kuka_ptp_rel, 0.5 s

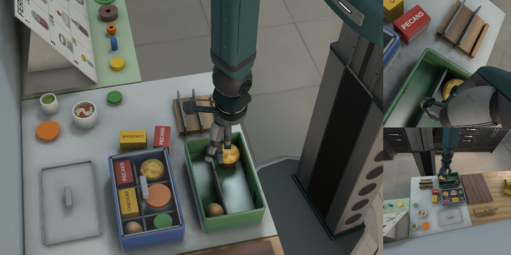R joints -19 64 119 0 133, 399 133 90, 21 54 -82, -35 -74 -57, 0, tips 48 47 118, 21 45 120, 6 38 69. Torso joints 942. Camera 725 746 1076, -24 -57 -78, -93 38 0

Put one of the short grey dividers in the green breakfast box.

PTP_REL {A1 20.25, A2 -0.17, A3 6.13, A4 -5.98, A5 -21.09}
